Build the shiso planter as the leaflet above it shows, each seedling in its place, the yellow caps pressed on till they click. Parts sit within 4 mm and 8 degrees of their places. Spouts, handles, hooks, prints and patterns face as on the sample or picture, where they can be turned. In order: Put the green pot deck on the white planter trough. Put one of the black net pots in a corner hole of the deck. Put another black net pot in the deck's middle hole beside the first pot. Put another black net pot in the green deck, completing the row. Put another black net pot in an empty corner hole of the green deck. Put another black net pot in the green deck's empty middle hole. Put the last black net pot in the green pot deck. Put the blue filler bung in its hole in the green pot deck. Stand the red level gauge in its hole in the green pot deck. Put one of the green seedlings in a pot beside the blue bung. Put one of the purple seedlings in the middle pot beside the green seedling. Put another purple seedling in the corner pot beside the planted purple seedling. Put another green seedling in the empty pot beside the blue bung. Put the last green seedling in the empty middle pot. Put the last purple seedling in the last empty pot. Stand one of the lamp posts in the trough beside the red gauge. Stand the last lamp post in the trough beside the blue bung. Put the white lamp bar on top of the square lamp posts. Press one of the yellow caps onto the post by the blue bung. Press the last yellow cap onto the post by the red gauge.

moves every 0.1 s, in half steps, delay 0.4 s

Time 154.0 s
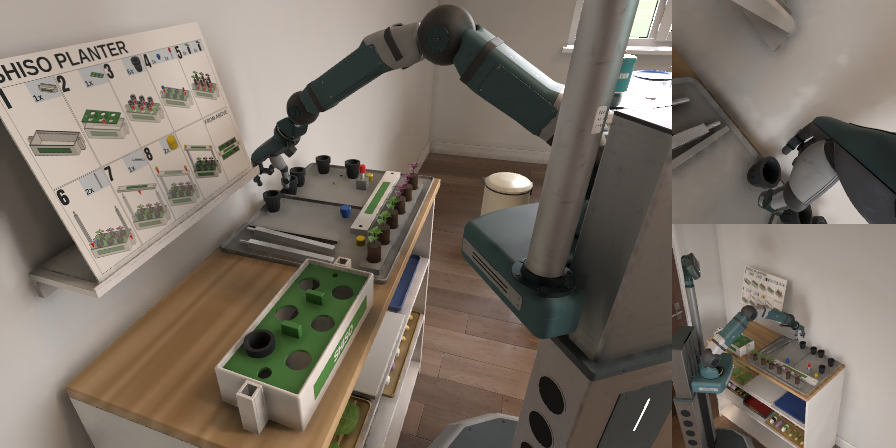C531 R451622512506599516405501531040t515509625i515584626m506543574e544531458

hold
hold
R500508500
R500516500
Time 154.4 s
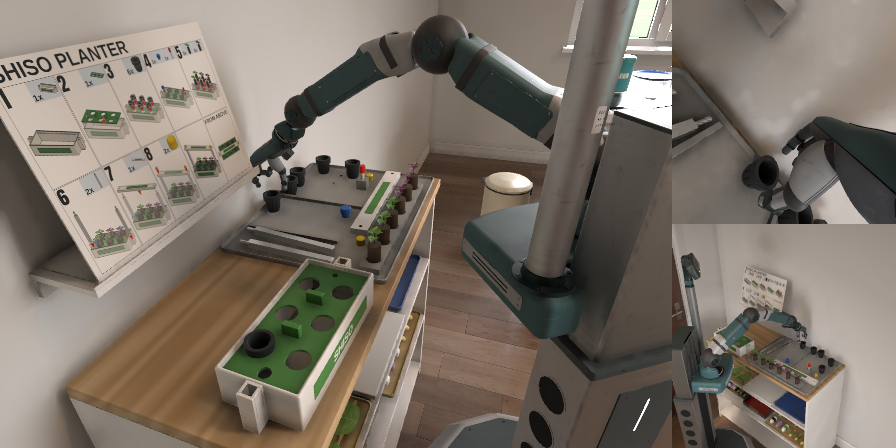C531 R450624514506598516405501532040t515509625i515584626m506543574e543533459

R499524502
R500528500t500504500i500496500
R500522500
R500512500t500504500i500496500
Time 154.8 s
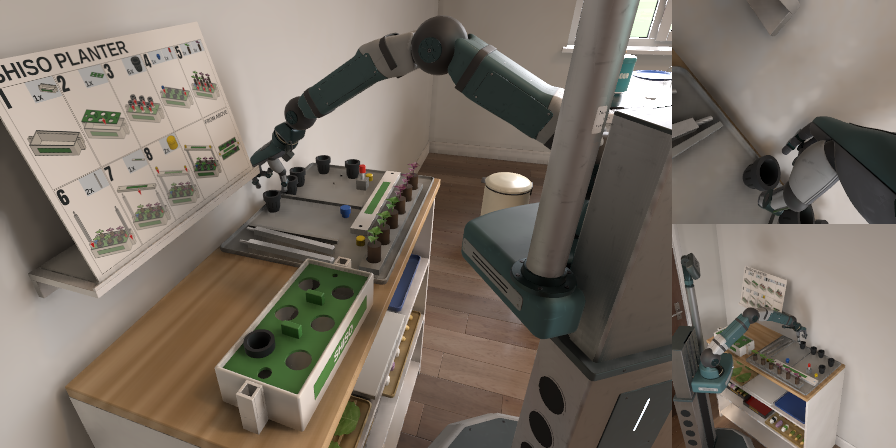C531 R450625514506598516405500532040t515509625i515584626m506543574e543533459

R502506501t500501500
Rt501505499i501494499m500500498
Rt500501500i500498500m500501500
Rt500505499i500494499m500500498
